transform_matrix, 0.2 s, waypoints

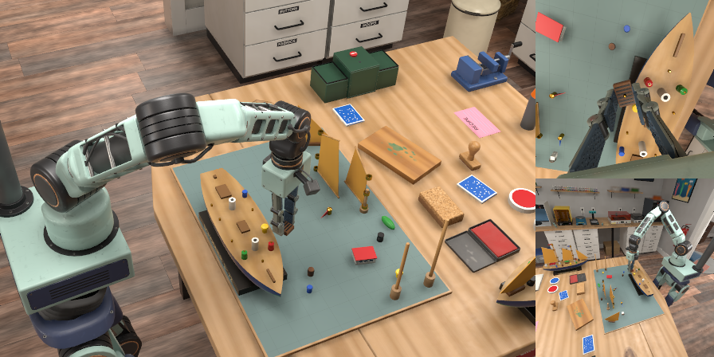R 442 -110 145, 1 -1 -100, -90 -43 0, 27. Base. Camera -90 -999 1254, 35 64 -69, 89 -46 3
matrix: 0.426 -0.905 0.007 0.442 -0.905 -0.426 -0.007 -0.110 0.010 -0.003 -1.000 0.145; gripper: 0.027
base: 0.000 0.000 0.000

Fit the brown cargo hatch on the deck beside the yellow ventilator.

matrix: 0.160 -0.987 0.003 0.407 -0.987 -0.160 0.000 -0.069 0.001 -0.003 -1.000 0.155; gripper: 0.000
